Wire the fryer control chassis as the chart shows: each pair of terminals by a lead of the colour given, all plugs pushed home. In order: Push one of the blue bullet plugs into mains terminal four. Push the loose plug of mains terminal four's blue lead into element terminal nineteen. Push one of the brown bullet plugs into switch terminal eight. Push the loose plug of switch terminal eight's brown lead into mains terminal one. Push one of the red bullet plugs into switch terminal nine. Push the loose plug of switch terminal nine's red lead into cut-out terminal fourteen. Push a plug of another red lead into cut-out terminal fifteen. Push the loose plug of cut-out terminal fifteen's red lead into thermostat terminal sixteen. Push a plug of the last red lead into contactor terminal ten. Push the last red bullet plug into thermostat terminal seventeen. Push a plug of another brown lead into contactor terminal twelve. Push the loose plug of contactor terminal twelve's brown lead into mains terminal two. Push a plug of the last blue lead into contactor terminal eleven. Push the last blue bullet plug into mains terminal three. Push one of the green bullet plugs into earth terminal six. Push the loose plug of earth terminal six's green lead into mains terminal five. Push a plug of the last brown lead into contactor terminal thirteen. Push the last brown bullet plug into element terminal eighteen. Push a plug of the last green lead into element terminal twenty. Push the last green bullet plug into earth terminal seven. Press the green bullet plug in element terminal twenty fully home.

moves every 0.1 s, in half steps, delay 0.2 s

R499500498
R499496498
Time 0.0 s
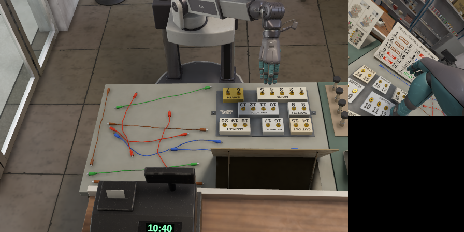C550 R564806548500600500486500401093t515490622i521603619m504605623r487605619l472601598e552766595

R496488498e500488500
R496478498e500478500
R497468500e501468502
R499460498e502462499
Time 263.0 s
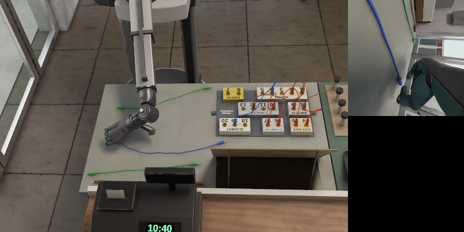C550 R394870531440564549436500423006t518530603i518565604m506536586r492531577l482532570e438827553

hold
Rt500499500
hold
hold
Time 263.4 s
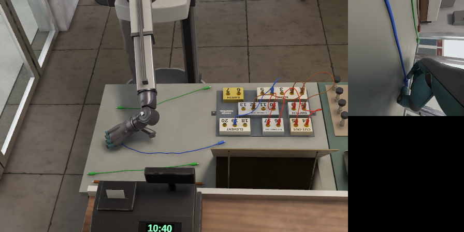C550 R393874531440564549436499423007t517529604i518567605m506536587r492531578l481532570e438830553

R500504500t500503500i500497500
R500506500500498497500t500505501i500496500
R500506500499498496500
Ri501495499
R498508501499500498500
R498508501499500496500t501501499i501495499
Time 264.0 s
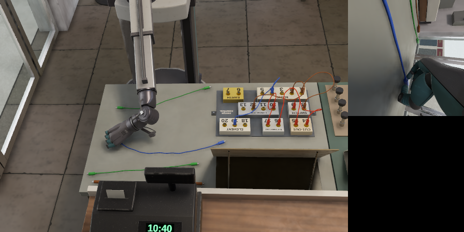C550 R393874531441565547437499422004t517533604i518566605m506536587r492531578l481532570e438830553

Rt501502499
R500508500500500497500
Rt500502500i501495499
hold
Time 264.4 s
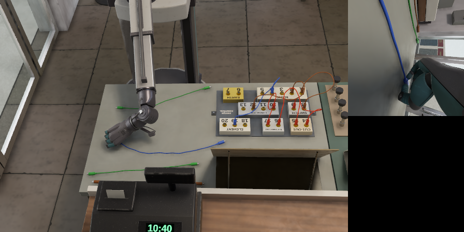C550 R393874531442567547437499422001t518535604i518565605m506536587r492531578l481532570e437829554

R500508500502500499500t500502500
hold
Rt500502500i500499500
hold
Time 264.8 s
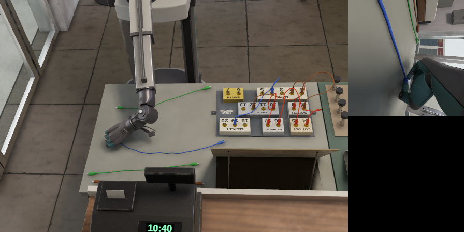C550 R393874531442567546437499423000t517537604i518564605m506536587r492531578l481532570e437829554

R500508500500500497500
Rt500501500i500499500
Rt500501500
Ri500499500
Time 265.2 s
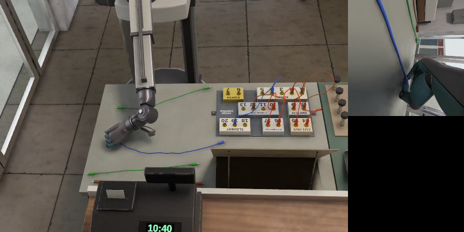C550 R393874531443568546437499423000t517538604i518565605m506536587r492531578l481532570e437829554

Rt500501500
hold
R501500502500500497500i500499500
R504480502499498496500t501499499i501497499r500500499
R508452506496498493500t501504496i501492496m500498496r500499496l501500497
R509428521494498484500i501493497l502499496
R510416534492498475500t500503499i500497499m500498496r500499496
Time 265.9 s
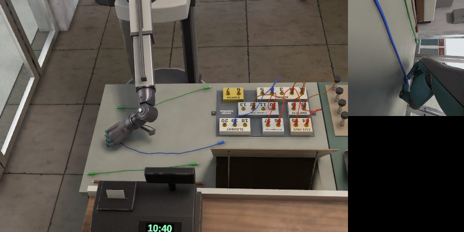C550 R394874531444569545437499423000t517539604i518565605m506536587r492531578l481532570e437826555

R510412541491498471500t500504499i500497499m500498496r500499496l502500496
R510410544490496466500t501505498i501496498m500498496r500499496l502500496
R509412545489494465500t501506496i501494497m500499496r500499496l501500496
R507418543488494466500t501507496i502493497m500499496r500499496l501499496
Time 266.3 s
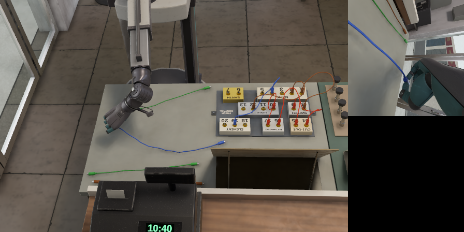C550 R397858536453579541438504421000t518539603i518562604m506534582r492530574l483531566e434806566

R507422543486494467500t501508495i502492496m500499496r500499496l500499496
R506424542484492469500t501509495i502491495m500499496r500499496
R508426540484492469500i501491495m501499496r500499496l500500498
R506426529482490468500t501510494i501490495
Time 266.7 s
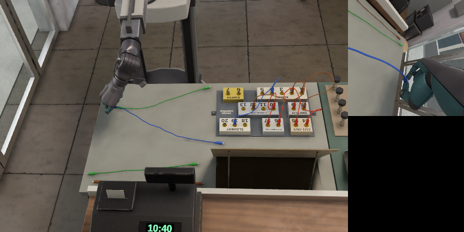C550 R400837547477593529445512417000t518540603i519561604m506532577r492529569l483530560e425784582

R501428504479490471500m500500497r500500497l501501499
R497428484477490472500
R493428472477490475500
R489428471474490478500m500501498r499501498
